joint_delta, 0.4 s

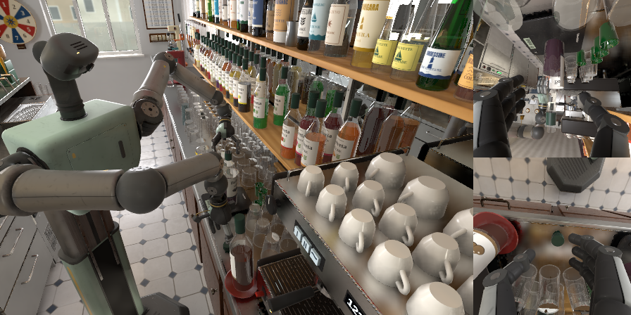R joints 97 -15 -108 83 -68 5 44, 426 176 104, 5 6 -100, -82 57 -1, 59, tips 0 -37 145, 23 34 147, 0 40 146, -23 35 147. L joints 46 126 -90 104 -21 66 -57, 248 540 220, 41 -70 -59, 87 50 1, 89, tips 0 55 145, 23 -53 147, 0 -52 147, -23 -53 147. Torso joints 905. Camera 776 -425 850, -38 77 -52, 90 44 0

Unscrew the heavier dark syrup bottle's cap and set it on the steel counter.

R578571533689495517613496t500501500i500501500m500496500r500500499 L493502506488498516496501t500500500i500500500m500500500r500499500 T499
